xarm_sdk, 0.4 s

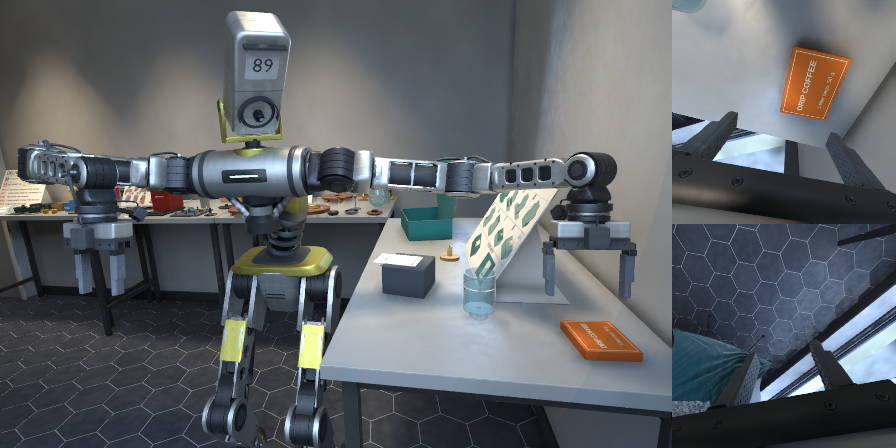R 432 -150 160, 17 0 -99, 1 100 0, 62. L 262 708 119, 17 0 -99, -4 100 -1, 108. Base. Camera 993 448 418, -94 -24 -23, -23 97 -6
right.set_servo_cartesian([431.7, -149.8, 160.1, -179.8, 9.8, 179.7])
right.set_gripper_position(478)
left.set_servo_cartesian([261.7, 707.9, 118.7, -179.5, 9.8, -177.5])
left.set_gripper_position(837)
base.move(0.0, 0.0, 0.0)

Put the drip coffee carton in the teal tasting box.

right.set_servo_cartesian([431.8, -149.8, 160.0, -179.8, 9.8, 179.7])
left.set_servo_cartesian([255.0, 732.7, 119.5, -180.1, 9.8, -177.3])
base.move(-0.1, 0.0, 0.0)
